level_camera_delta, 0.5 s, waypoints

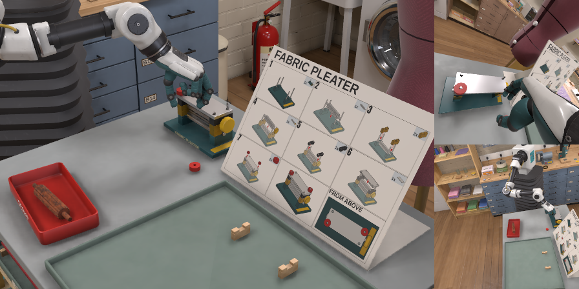R -71 655 1259, -1 100 -1, 100 1 5, 43, tips 15 18 125, 24 76 125, 6 76 125, -10 40 66, -22 39 60. Base. Camera 786, 0 52 85, 100 0 0

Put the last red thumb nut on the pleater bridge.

R517583417501429499499t500500500i500499500m500500500r500500500l500500500 B500500500
